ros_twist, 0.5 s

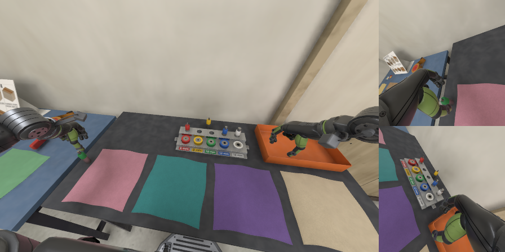R 440 -285 1019, 1 0 -100, 84 55 0, 52, tips 15 13 125, 24 80 126, 6 81 126, -10 40 66, -21 39 59. L 366 502 987, -1 0 -100, -81 -58 1, 52, tips 14 -13 124, 23 -80 126, 7 -80 125, -10 -40 66, -22 -40 59. Base. Head 9 43. Camera 102 13 1398, 72 11 -69, 15 -99 0

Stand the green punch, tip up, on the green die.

right_twist: {linear: {x: 0.000, y: 0.001, z: 0.000}, angular: {x: 0.00, y: 0.00, z: 0.00}}
right_gripper: {position: 0.052}
right_thumb: {thumb_x: 0.000, thumb_y: 0.000, thumb_z: 0.000}
right_index: {index_x: 0.000, index_y: 0.000, index_z: 0.000}
right_middle: {middle_x: 0.000, middle_y: 0.000, middle_z: 0.000}
right_ring: {ring_x: 0.000, ring_y: 0.000, ring_z: 0.000}
right_little: {little_x: 0.000, little_y: 0.000, little_z: 0.000}
left_twist: {linear: {x: -0.019, y: 0.079, z: -0.042}, angular: {x: 0.00, y: 0.00, z: 0.10}}
left_gripper: {position: 0.052}
left_thumb: {thumb_x: 0.000, thumb_y: 0.000, thumb_z: 0.000}
left_index: {index_x: 0.000, index_y: 0.000, index_z: 0.000}
left_middle: {middle_x: 0.000, middle_y: 0.000, middle_z: 0.000}
left_ring: {ring_x: 0.000, ring_y: 0.000, ring_z: 0.000}
left_little: {little_x: 0.000, little_y: 0.000, little_z: 0.000}
cmd_vel: {linear: {x: 0.000, y: 0.000}, angular: {z: 0.000}}
head: {pan: 0.00, tilt: 0.00}
